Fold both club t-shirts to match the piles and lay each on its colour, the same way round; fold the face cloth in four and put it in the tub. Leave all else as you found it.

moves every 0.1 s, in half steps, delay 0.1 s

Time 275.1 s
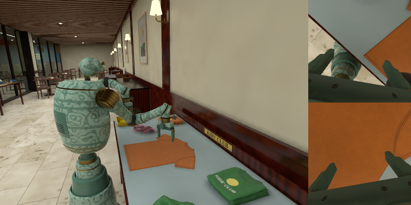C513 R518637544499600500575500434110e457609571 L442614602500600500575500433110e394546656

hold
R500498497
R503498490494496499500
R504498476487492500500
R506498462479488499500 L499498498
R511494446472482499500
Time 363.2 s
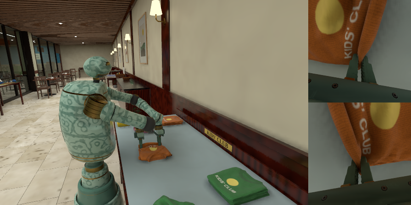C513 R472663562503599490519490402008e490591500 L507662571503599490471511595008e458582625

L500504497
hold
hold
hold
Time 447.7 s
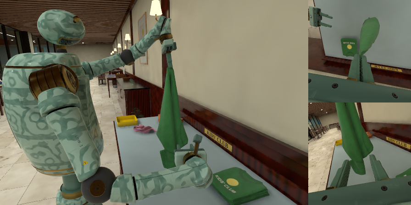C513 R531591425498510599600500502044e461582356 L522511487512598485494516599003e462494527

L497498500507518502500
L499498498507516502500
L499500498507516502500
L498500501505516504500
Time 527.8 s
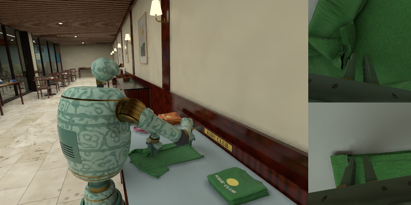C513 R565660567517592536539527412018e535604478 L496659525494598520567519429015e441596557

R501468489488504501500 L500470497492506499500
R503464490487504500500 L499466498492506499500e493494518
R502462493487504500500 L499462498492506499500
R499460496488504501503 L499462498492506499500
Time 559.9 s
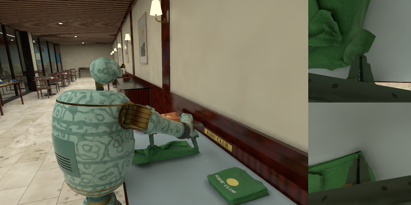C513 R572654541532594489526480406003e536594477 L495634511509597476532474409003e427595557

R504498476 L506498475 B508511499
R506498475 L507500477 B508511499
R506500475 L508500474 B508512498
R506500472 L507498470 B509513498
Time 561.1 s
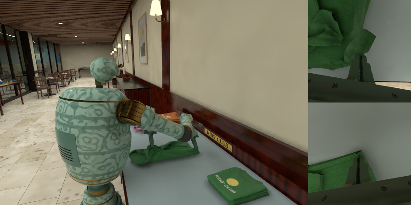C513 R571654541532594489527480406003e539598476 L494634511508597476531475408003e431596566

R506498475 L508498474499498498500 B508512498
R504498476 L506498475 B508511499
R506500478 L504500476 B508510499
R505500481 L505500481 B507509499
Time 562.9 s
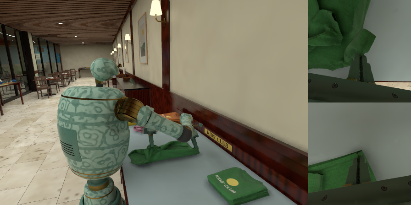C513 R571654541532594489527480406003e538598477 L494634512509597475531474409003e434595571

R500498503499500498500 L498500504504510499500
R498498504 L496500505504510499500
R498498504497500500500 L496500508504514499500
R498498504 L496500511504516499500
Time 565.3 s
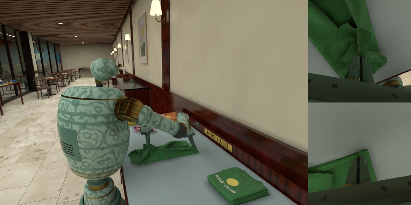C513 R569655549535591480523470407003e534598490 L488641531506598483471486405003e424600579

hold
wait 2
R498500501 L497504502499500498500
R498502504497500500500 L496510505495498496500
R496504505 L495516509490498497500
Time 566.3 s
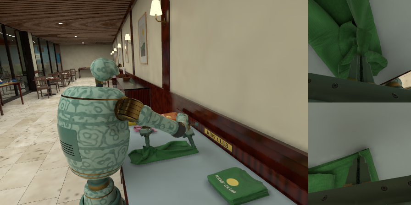C513 R569657550536590477522467408003e532598493 L487646534509596474472478407003e419605580

R498506504496500498500 L496522508485494497500
R497506502496502498500 L496520505485494497500
R497508502497502500500 L496520505486494498500
R500506503497502500500 L496520505486492498500
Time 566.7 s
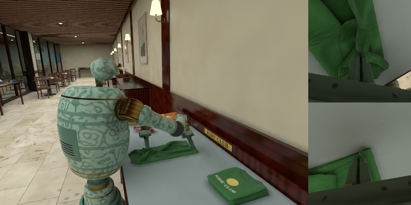C513 R568658551537589473521464409003e531598496 L486651535512593465475468409003e412611579

R500506503496500498500 L498516504488492497500
R498506501496500498500 L497514502489494499500
R497506500 L498512501489494499500
R500504500497502500500 L500510500492494499500
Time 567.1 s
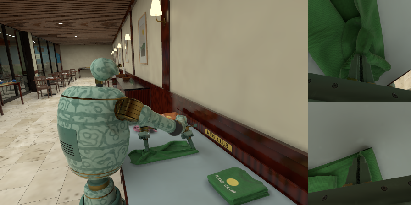C513 R568660551537588471520462410003e529598498 L486654536515589457479460411003e408614578

R500504500 L500506500494496499500
hold
R499500498 L499500498497500500500
L499500498
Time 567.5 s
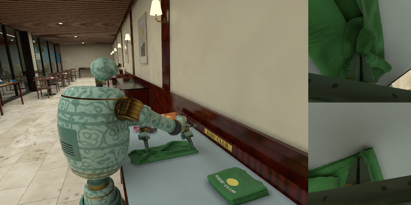C513 R568661552537588470520461410003e528598500 L486655536517587454481457412003e406616578

hold
hold
hold
R498502504500500500512 L498502504500500500511
R496506511 L495506509
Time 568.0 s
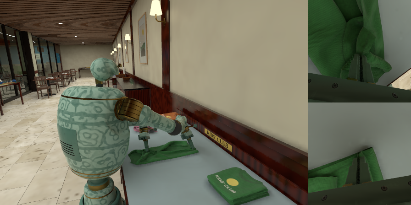C513 R568661551537588470520461410003e528598500 L486656536517587453481456412003e406616578

R493504518 L494506515
R490502523 L493504520
R491500527 L493500523
R489500531 L490500523
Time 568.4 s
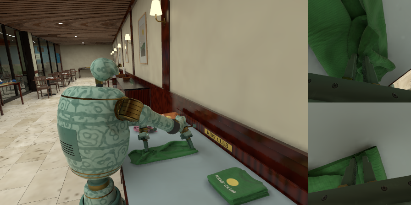C513 R567662555537588469520461410015e525597504 L485657540517587453481456412014e404616579

R490498526503500500500 L492500519503500500500
R490498520505502504500 L493500513504500502500
R493498513508504504500 L495498506507500502500
R491496512509506505503 L495496506508500504503
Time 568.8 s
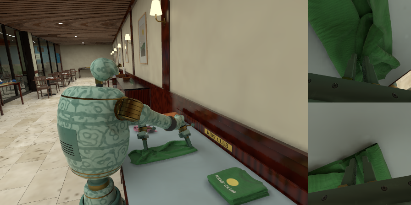C513 R565662560536589471519462409015e522595510 L483657544516587454481457412014e403615580

R493494510512506506500 L495494506508500504500
R493492510513506507500 L496490505508500504500
R492492509513508507500 L495488504510500503500
R490490507513508507500 L494488502510500503500
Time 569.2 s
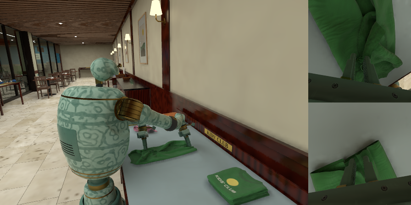C513 R563661563531592477517471406018e523595509 L482656545514590459482462409017e404613582

R490486507513506507500 L492486503508500504500
R492484506512506509503 L495482504508502504500
R491484505512508509500 L497480502508502504500
R491482505513508507500 L496480501510500503503
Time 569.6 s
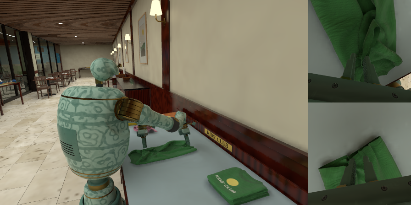C513 R562658564524596484513480403021e526596505 L481653546512593465483468407017e405611584

R491480502513506507500 L493478500510500503500
R491480502512506509500 L493476500508500504500
R491480502510506507500 L494476499508500504500
R491480502509506505503 L496476498508500504500e512486506
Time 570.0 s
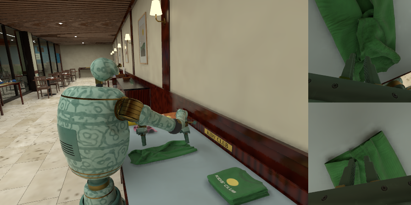C513 R560655565518598492509490401021e529597501 L480648546510595472483473405020e407607586

R493480500509506505500 L496476498507500502500
R493480498509506505500 L496478498505500504500
R493480498508504507500 L496478501505500504500
R494482499506504505500 L497480500504500502500
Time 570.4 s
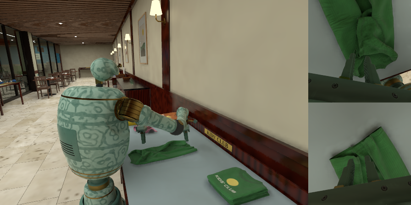C513 R558651565514599498505497400024e531597497 L479644546507597477484478404020e410603588

R494484499505504504500 L497482500504500502500
R494486499505504504500 L496484498504500502500
hold
L499496498
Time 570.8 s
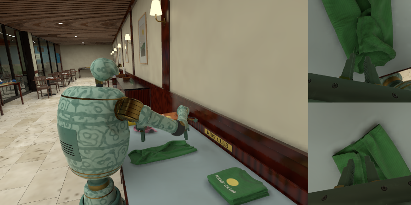C513 R557647565511599502502502400024e532597495 L479640546506598480484481403020e411600589

hold
hold
R490508503500500503500
R480518507500500507500
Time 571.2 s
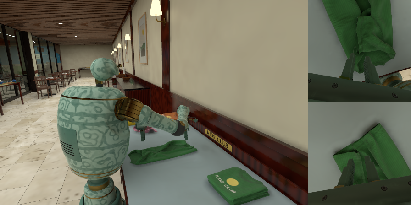C513 R557647565510599502502502400024e532597494 L479640546506598480484481403020e412599590

R475530510499500511500
R475538510497500512500
R479544509497500510500
R488544504498500507500
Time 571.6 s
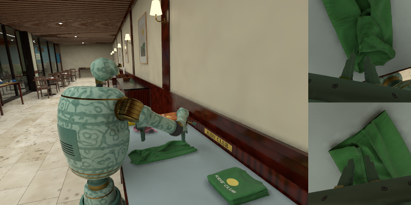C513 R552654568502600501502501400024e529599497 L479640546506598480484481403020e412599590

R494540502
R497532500
R497518500
R500506500
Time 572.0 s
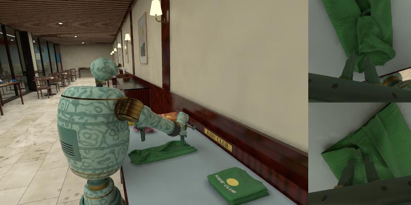C513 R551662568500600500502500400024e526600500 L479640546506598480484481403020e412599590

hold
hold
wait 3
R499500498
R499502498
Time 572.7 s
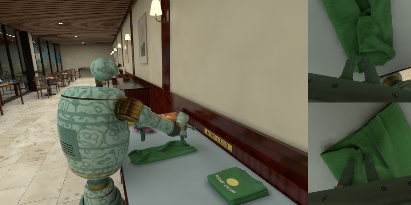C513 R551663568500600500502500400024e526600500 L479640546506598480484481403020e412599590

hold
R500502500
hold
R500502500
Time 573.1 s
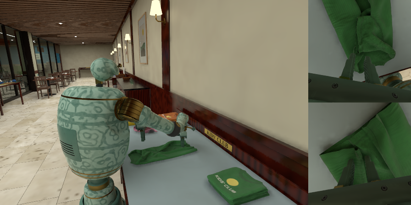C513 R551663568500600500502500400024e526600500 L479640546506598480484481403020e412599590

hold
hold
R499502498
hold
hold
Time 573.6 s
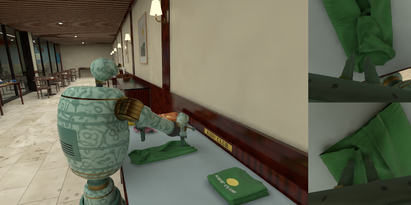C513 R551664568500600500502500400024e526601500 L479640546506598480484481403020e412599590

hold
R498498501500500500493
R500498503500500500490
R498498504
R498498504
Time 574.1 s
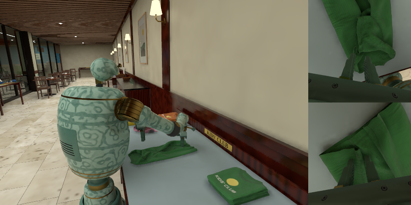C513 R551664568500600500502500400024e526600501 L479640546506598480484481403020e412599590

R500498503500500500491
R500500503500500500493
R498500504
R500500503500500500495
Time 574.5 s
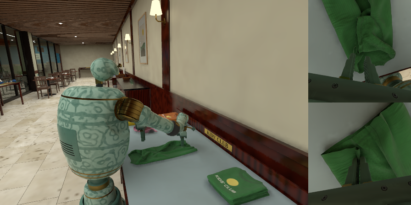C513 R551664569500600500502500400004e525600502 L479640546506598480484481403020e412599590

R500500503
R500500503
hold
hold
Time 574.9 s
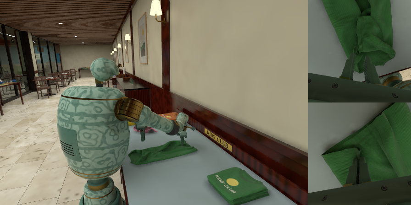C513 R551663570500600500501500400002e525599503 L479640546506598480484481403020e412599590

R500500500
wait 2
R501494502500498500500
R503490500500494500500
R506486501502492499500
R506486501502494499500
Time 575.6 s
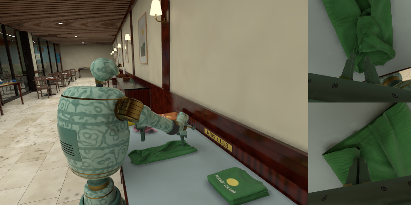C513 R551663570500600500504500400002e525599503 L479640546506598480484481403020e412599590

R506488501500494497500
R507494502500492497500
R507496502499490496500
R508498501501490494500
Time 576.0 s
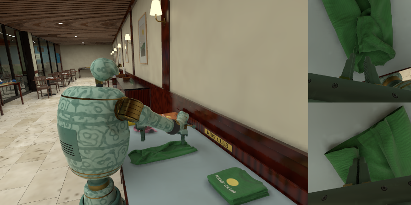C513 R553661571501600501509501400002e526598503 L479640546506598480484481403020e412599590

R508498501501490494500
R508498501502490496500
R508498501502490496500
R507498500501490494500
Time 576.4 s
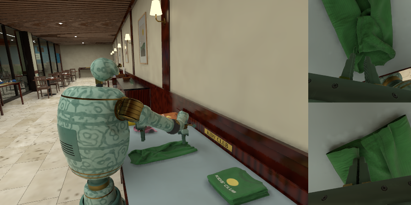C513 R554660571505600501516501401002e526598503 L479640546506598480484481403020e412599590

R507498500501490494500
R507498500501490494500
R507500500500492497500
R506500501500494497500
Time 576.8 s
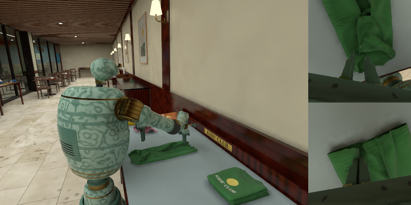C513 R556660571508600502523500403002e527598502 L479640546506598480484481403020e412599590

R506498501500494497500
R503498500500494497500
R502498499
hold
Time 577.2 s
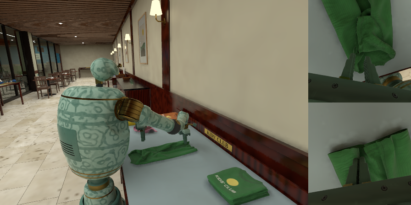C513 R558660571510599503528500404002e527598502 L479640546506598480484481403020e412599590

hold
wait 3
R500502500
R500506503
R501508504
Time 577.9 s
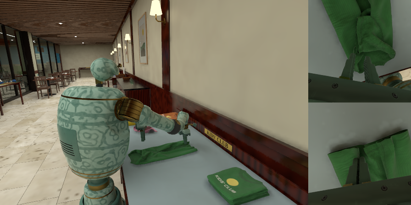C513 R558661571510599503528500404002e527598502 L479640546506598480484481403020e412599590

R498508504
hold
R500502500
hold
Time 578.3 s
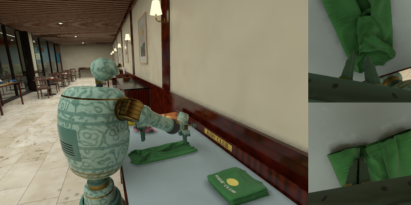C513 R557662572510599503528500404002e526598504 L479640546506598480484481403020e412599590

hold
R501490494500500500515
R503480490502500499517
R503472490
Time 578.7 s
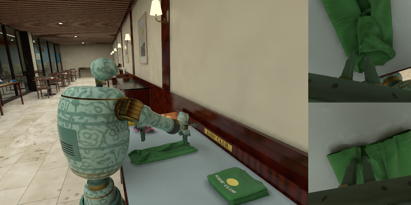C513 R558661572510599503528500404019e526598503 L479640546506598480484481403020e412599590

R500466493500500500503
R498462494
R498462494500498500500
R500468490497490500500
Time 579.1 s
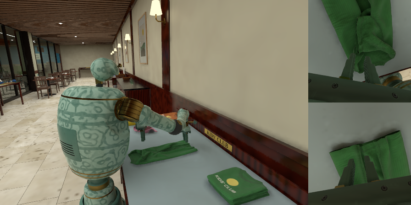C513 R558654570511599504528500404022e529597500 L479640546506598480484481403020e412599590

R500474487497484500500
R499476488498482497500
R497476487498480497504
R498476484496478498500
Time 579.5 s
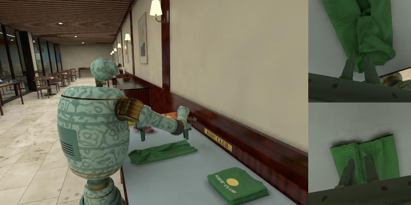C513 R558648568512599503539498408022e531597497 L479640546506598480484481403020e412599590

R497476482496478498504
R498476481498478497500
R495478481499478498500
R496480478496478498500
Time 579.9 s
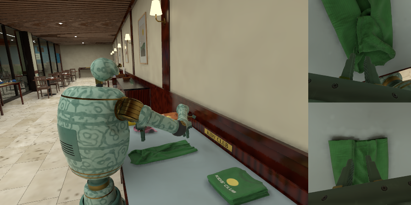C513 R558644564513599503553496415028e533597493 L479640546506598480484481403020e412599590

R494482476496476498503
R494484476498476497500
R494486476498478497500
R492488476496480498500
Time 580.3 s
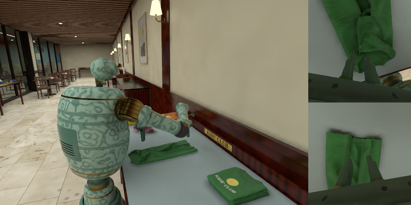C513 R557640559515599504567493426031e536596487 L479640546506598480484481403020e412599590

R493488475496480498503
R493490475497480500500
R493492475499482498500
R492494476499482498500
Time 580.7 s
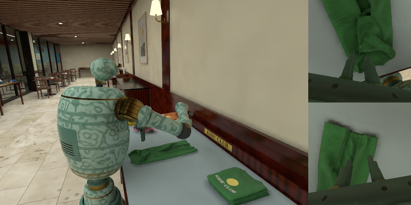C513 R555638554515599504577491437034e538596482 L479640546506598480484481403020e412599590

R493494478498484497500
R494496479496486498500
R494498482497486500503
R495498484499488498500
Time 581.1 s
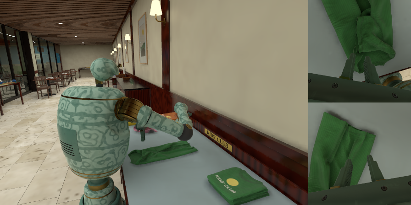C513 R554637550517599505583489446035e539596477 L479640546506598480484481403020e412599590

R496498485500492500500
R497500490500496500500
hold
hold
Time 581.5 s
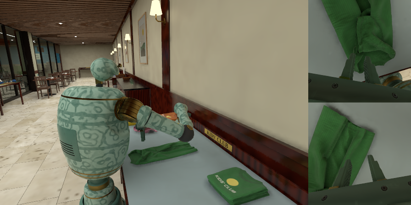C513 R553637547517598505586488451037e540596473 L479640546506598480484481403020e412599590

hold
L498500494501496504504
L495500491503492508508
L495500486503490510500
L494500482504488512504
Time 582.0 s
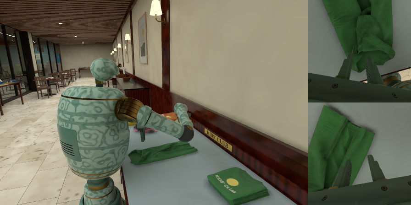C513 R553637547517598505586488451037e540596473 L478640545504598481487482403028e413598589

L493502480504486515500
L491504482505484516505
L490506480505482516500
L487508480506482518506
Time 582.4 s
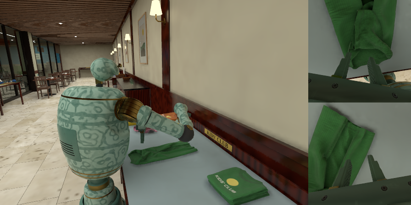C513 R553637547517598505586488451037e540596473 L477641541495599484499484401037e418595588

L486510478506482521500
L486512478506480521506
L486516478506480521500
L484518479505480519505
